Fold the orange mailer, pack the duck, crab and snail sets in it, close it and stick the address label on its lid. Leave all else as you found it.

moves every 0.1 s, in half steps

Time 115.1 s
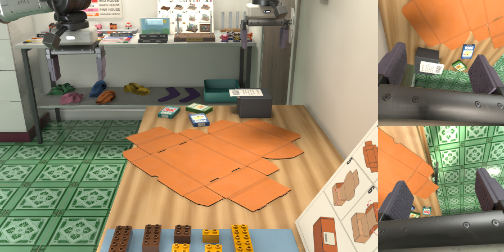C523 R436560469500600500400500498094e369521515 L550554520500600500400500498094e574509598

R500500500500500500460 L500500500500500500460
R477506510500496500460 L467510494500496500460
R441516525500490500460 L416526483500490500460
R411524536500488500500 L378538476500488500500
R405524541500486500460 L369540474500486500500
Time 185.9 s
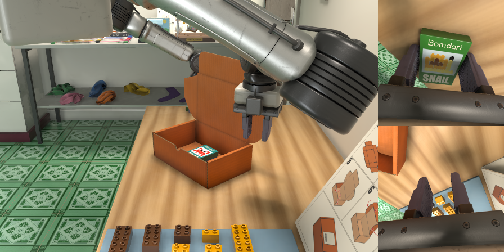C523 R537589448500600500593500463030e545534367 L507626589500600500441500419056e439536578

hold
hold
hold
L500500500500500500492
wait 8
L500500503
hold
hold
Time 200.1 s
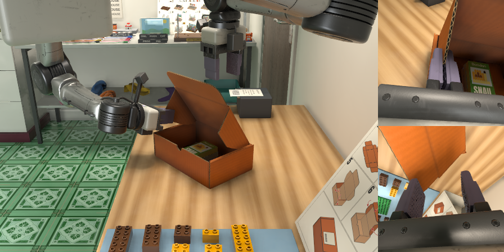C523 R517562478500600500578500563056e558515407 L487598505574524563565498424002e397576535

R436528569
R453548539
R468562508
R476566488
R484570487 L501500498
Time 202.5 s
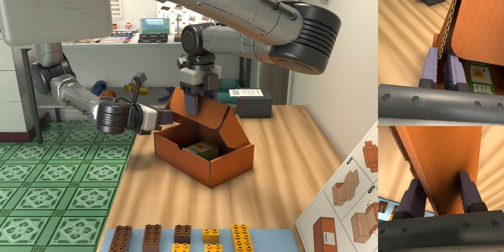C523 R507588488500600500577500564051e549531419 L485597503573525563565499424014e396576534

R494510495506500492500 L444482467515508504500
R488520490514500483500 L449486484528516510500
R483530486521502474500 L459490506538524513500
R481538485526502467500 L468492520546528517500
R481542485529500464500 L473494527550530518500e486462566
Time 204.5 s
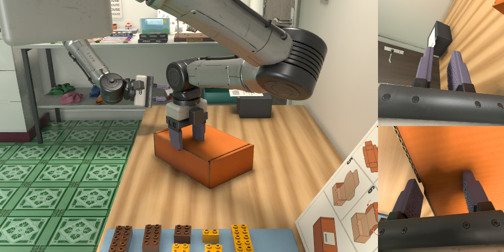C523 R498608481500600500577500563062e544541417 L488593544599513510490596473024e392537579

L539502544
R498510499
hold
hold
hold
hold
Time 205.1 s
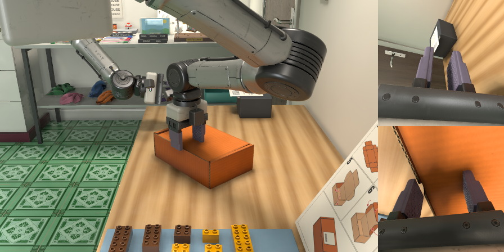C523 R498608481500600501577499563061e544541417 L493594549599514509488596476024e394536580

hold
L497500500
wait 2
R503504497499500502460 L503500505502502501500
R529474490499500502460 L528502533507504503500
R562446478497500500460 L556504564512506504500
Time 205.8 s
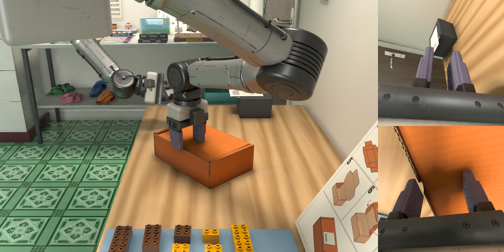C523 R499607480500600501577500563061e545539415 L494594552599515508487597479024e395535581

R597448463 L576504577515508504500e541490513
R614470451500500500460 L577504580515510504500
R618484441500500500460 L569504579516510505500
R611488443500500500466 L568506581515508507500
R570492467 L571504581513508506500
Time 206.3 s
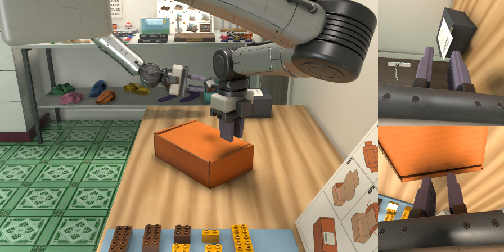C523 R528598467500600500577500563016e554526395 L514595573598519501482598493024e407534583

R526496490 L566504577513508506500
R500500503 L537502550509504505500
L510500519
hold
L500502497
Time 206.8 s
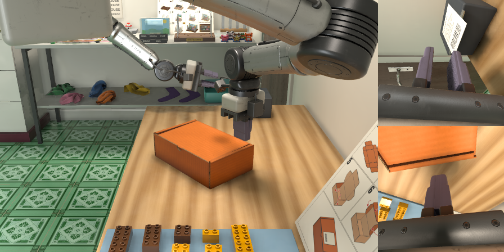C523 R531598466500600500577500564000e555525392 L523596583598521499479598500024e415533584

L504506501500500497500
L522534502500500484500
L541562500501500473500
L552560493500500474500
L552536493500500484500
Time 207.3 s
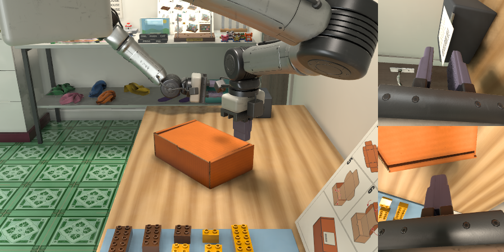C523 R531598466500600500577500563000e555525392 L530605583600507499493600500024e428543576

L547516499501500493500
L542502503
L526500500
L508500499
hold
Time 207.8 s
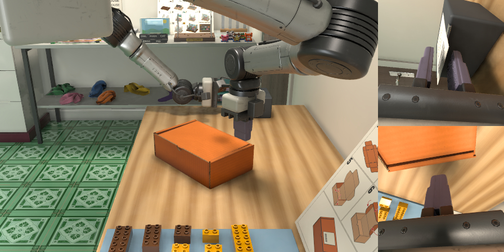C523 R531598466500600500577500564000e555525392 L539607583600503499497600500024e437547571

L499500502500500500476
hold
hold
hold
hold
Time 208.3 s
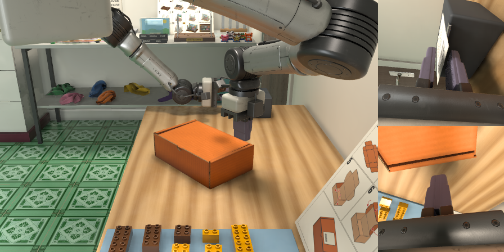C523 R531598466500600500577500563000e555525392 L539607583600503499497600500014e437547571

hold
hold
hold
hold
hold
L490480500
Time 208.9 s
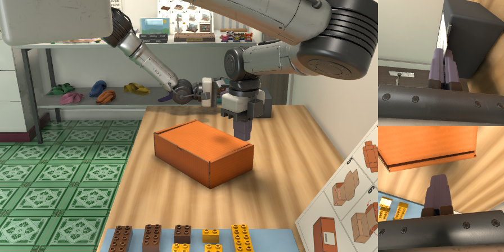C523 R531598466500600500577500563000e555525392 L539607583600503499497600500000e437547571

L478456498
L450436488499496502500
L433430469500494500500e397462545
Re503494503 L440444431500488500500e408486521
L462466397500482500500e437518492
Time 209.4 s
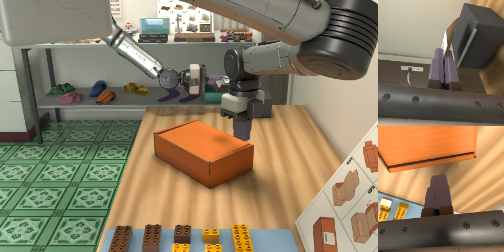C523 R531598466500600500577500563000e555524393 L527592576600504504496600500000e417540580

L476478377498478499500e462536477
L476482377498478499500e480542471
L473484381500478500500e492544465
L475484382502476501500e504552457
L475488379500476500500e512560448
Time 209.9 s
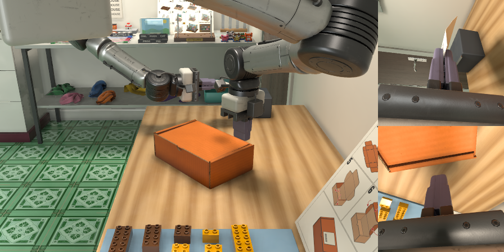C523 R531598466500600500577500563000e555524393 L519587544597505525496600499000e412551572

L475494379500478500500
L473498381500478500500
L473500381500476500500
L473502381500476500500e521568401
L473502378500478500500e523564392
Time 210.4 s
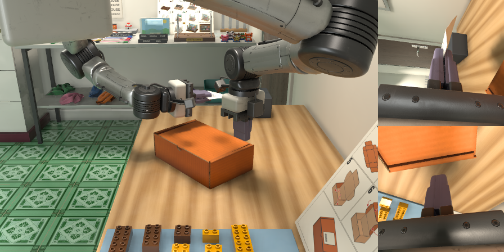C523 R531598466500600500577500563000e555524393 L512587512589505545495600498000e416569550

L473506381501478498500e520558383
L473514381500476500500e517552375
L472528385500478500500e515540373
L475540395500480500500e512530381
L485530436500488500500
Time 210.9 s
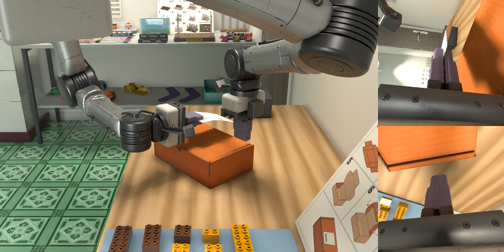C523 R531598466500600500577500563000e555524393 L505592482578505562496600497000e420581518

L495510478
hold
hold
hold
hold
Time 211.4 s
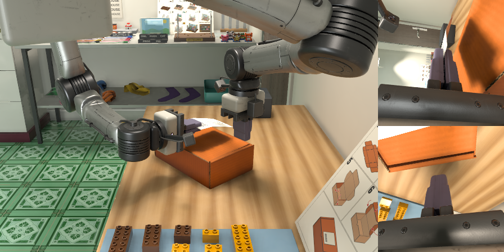C523 R531598466500600500577500563000e555524393 L504594479577505564496600497000e420582515

L502502501
L502502501
hold
hold
R480502538 L500522500499500502500
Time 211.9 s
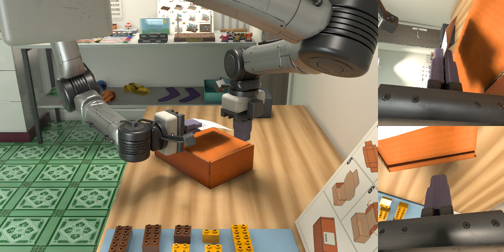C523 R531598466500600500577500563000e555524393 L504594479577505563496600497000e420582515

R460502575501500498500 L500544500497500503500
R448502596503500497500 L496544502496500505500
R451506592503500497500 L494534501495500506500
R462526572 L498526496494500508500
R471548551501500498500 L498520496494500508500
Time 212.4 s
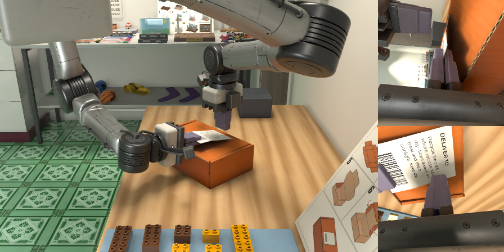C523 R520600487502600501577498563000e550531414 L504603479577511563491599493000e419582513

R483548527 L500512497
R494534508e490512512
R503520500 L501500498
R503516500
L498500499499500502500
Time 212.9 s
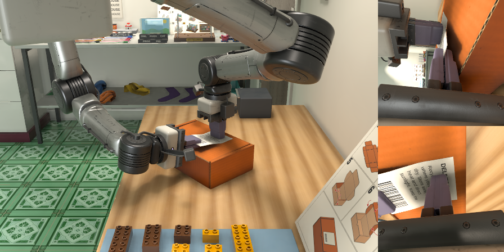C523 R518608491502600502577497564000e547534419 L504605478576513563490599492000e419582512

L498500499
hold
hold
R501514498 L498498499500500500510
R501516498
L498496499
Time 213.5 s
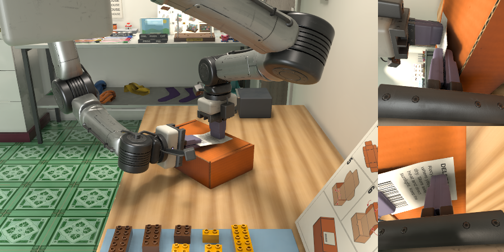C523 R518608491502600502577497564000e547535419 L504605478576514563489599491006e419582512

L498494499
L498494499
L494494495500500500520
L459492474e482502493
L421486454499500502531
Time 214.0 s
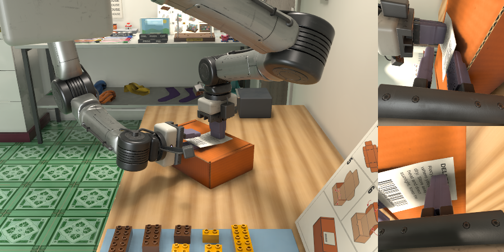C523 R518608491502600502577497564000e547535419 L503603478576514563489599491023e418582512

L392480474497500507500
R497512495500500500528 L385470512493500512500
R495500493 L391460546490500512500
R489484488 L410458553491500511500e401478549
R475478477 L444472534494500508500e429482527
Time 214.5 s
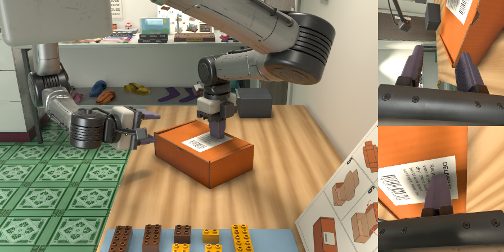C523 R517607490502600502577497564000e548534418 L475594480575524562481597485050e396580520

R462482467
R457496460 L502498501
R461508463
R469520478
R485526490
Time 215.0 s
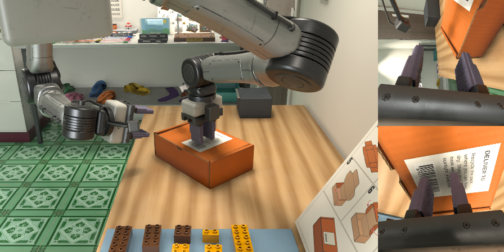C523 R507606482502600502577497564028e547537414 L472593482575526561480597484050e392579521

R497522497
R501516498
R501516498
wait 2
R503514500
R504500501
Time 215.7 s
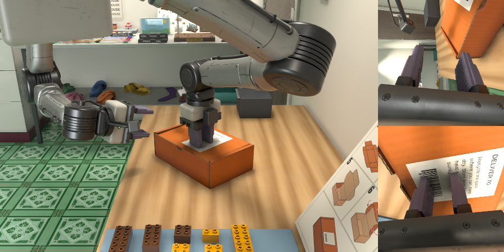C523 R507608481502600502577497564027e546538414 L473593482575526561480597484050e392579521

R509484505
R528480523 L500498500
R545488537
R536506532
R516518515
